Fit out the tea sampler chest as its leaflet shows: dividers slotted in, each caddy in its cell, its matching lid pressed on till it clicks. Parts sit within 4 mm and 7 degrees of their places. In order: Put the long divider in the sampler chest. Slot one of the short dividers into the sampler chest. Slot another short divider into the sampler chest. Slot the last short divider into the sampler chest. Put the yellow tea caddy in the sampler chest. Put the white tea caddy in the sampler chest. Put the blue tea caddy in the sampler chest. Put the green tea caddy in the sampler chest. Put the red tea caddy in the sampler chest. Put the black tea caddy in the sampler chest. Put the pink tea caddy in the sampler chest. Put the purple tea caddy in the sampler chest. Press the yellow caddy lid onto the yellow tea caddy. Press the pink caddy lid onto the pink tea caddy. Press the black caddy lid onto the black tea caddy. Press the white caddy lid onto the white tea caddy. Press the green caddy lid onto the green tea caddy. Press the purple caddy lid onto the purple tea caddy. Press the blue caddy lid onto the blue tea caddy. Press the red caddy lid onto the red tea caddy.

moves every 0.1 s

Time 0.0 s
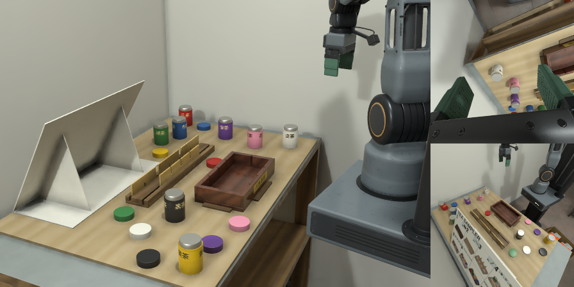C522 R592588596501600500440500420094e602514516

hold
R491501496500494500500
R476502491500486500500
R466504487500476500500
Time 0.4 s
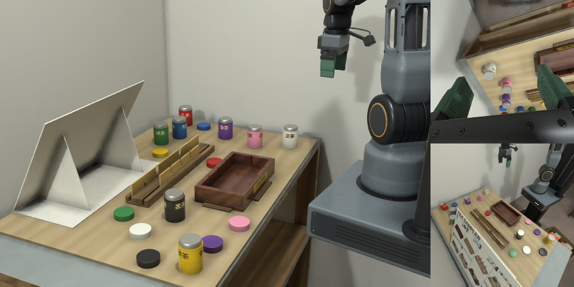C522 R586589594501600500452500413094e602514515

R464506486500468500500
R466507487500464501500
R468507488500463501500
R470507488500463501500
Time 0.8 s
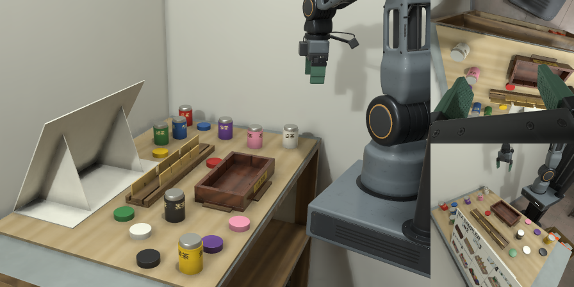C522 R572592589501600500502500400094e600514514

R470508488500463500500
R471508489500463500500
R470509489500463501500
R470510489499463501500
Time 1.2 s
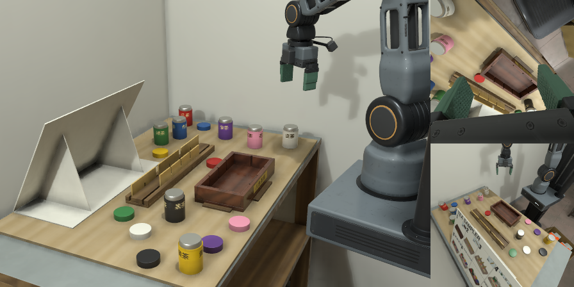C522 R559595584500600500553500415094e598514515

R470511488499463501500
R468512488500463501500
R466513487500463501500
R466516487500468500500
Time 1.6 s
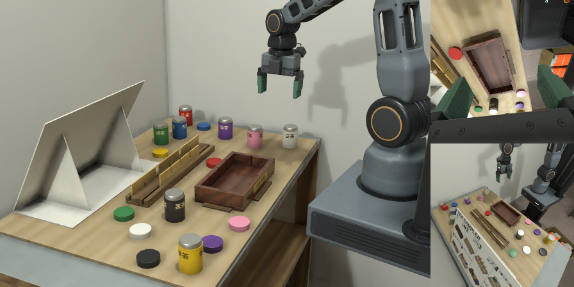C522 R545601579500600499589499454094e594515518

R468518488500476500500
R477514491500485500500
R489506496
R498501499
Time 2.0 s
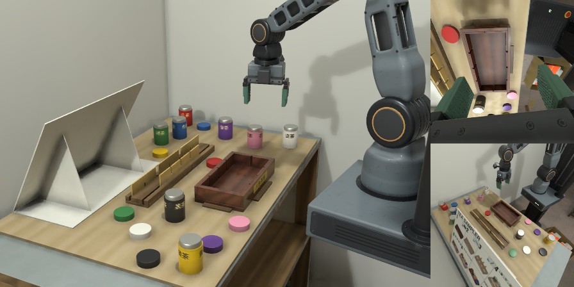C522 R537605576501600499596499472094e588517521

hold
hold
hold
B499500500
B497500501
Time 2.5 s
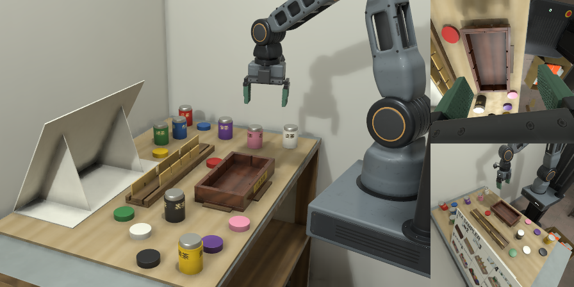C522 R538605576501600499596499471094e589517521

B496500501
B495500502
B493500502
B492500503
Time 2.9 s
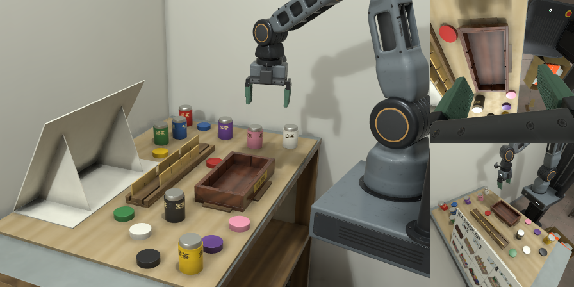C522 R539606575501600499596499471094e590517519

B491500503
B491500503
B490500503
B490500503
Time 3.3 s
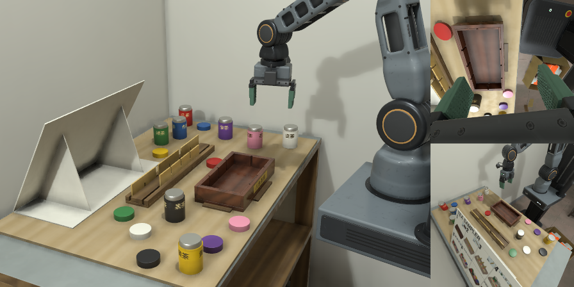C522 R542605572501600499596499472094e593517517

B489500503
B489500503
B489500503
B489500503
